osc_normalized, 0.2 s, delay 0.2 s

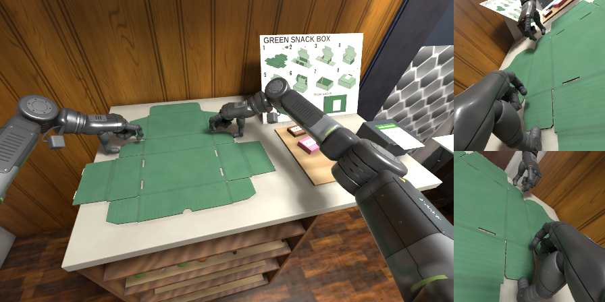R 680 -159 14, 10 28 -95, 30 91 30, 39, tips 14 9 112, 15 82 113, 6 43 74, -10 40 66, -22 39 60. L 680 143 14, 10 -28 -95, -29 91 -30, 39, tips 13 -9 113, 15 -82 113, 6 -44 74, -10 -40 66, -21 -39 60. Base. Head -14 34. Camera 164 -22 445, 69 -20 -69, -24 -97 4

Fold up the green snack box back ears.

[-0.002, 0.012, 0.085, 0.000, 0.000, 0.000, 0.47, 0.001, 0.009, -0.001, 0.000, 0.000, 0.000, 0.000, 0.000, 0.000, 0.000, 0.000, 0.000, 0.000, 0.000, 0.000, 0.003, -0.013, 0.080, 0.000, 0.000, 0.000, 0.48, 0.011, -0.006, -0.003, 0.000, 0.000, 0.000, 0.000, 0.000, 0.000, 0.000, 0.000, 0.000, 0.000, 0.000, 0.000, 0.000, 0.000, 0.000, 0.000, 0.000]
